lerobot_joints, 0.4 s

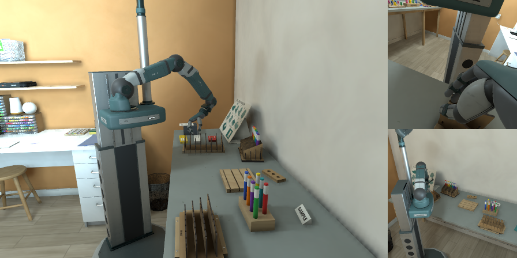R joints -94 63 77 86 -137, 67 424 133, 42 -23 -88, -49 -87 0, 15, tips 15 32 124, 21 62 126, 4 62 125. Torso joints 748. Base. Camera 1270 -346 534, -82 52 -26, 54 84 -2
{"j1.pos": -93.6, "j2.pos": 62.9, "j3.pos": 76.5, "j4.pos": 86.1, "j5.pos": -137.4, "grip.pos": 15, "thumb_x.pos": 15.0, "thumb_y.pos": 32.1, "thumb_z.pos": 124.2, "index_x.pos": 20.6, "index_y.pos": 61.9, "index_z.pos": 125.6, "middle_x.pos": 3.8, "middle_y.pos": 61.9, "middle_z.pos": 125.5, "t1.pos": 748.3, "forward.pos": 0.0, "left.pos": 0.0, "turn_left.pos": 0.0}

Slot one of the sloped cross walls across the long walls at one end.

{"j1.pos": -95.2, "j2.pos": 65.6, "j3.pos": 73.6, "j4.pos": 86.3, "j5.pos": -137.3, "grip.pos": 16, "thumb_x.pos": 15.1, "thumb_y.pos": 31.8, "thumb_z.pos": 124.3, "index_x.pos": 20.6, "index_y.pos": 62.1, "index_z.pos": 125.7, "middle_x.pos": 4.6, "middle_y.pos": 61.7, "middle_z.pos": 125.4, "t1.pos": 748.3, "forward.pos": 0.1, "left.pos": 0.0, "turn_left.pos": 0.0}
